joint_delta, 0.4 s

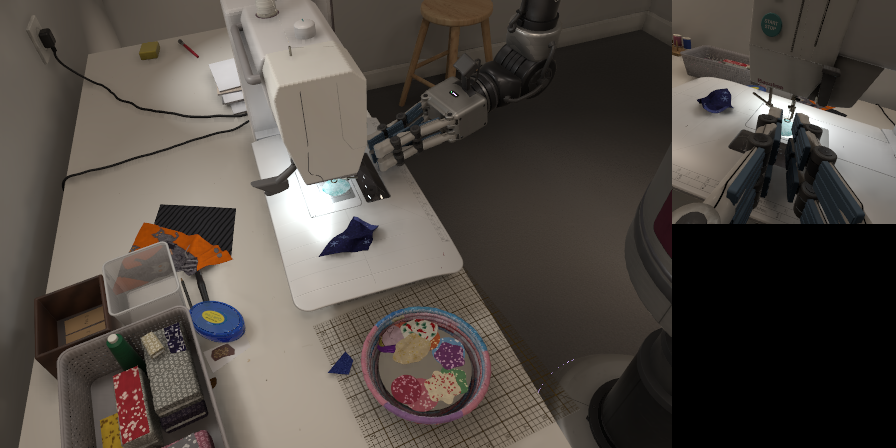R joints 78 84 92 91 79 4, 367 -358 126, 96 19 -20, 19 -98 0, 12. Torso joints 168. Camera 563 206 582, -13 -69 -71, -96 27 -8

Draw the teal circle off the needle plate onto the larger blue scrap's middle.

R502511484498510505500
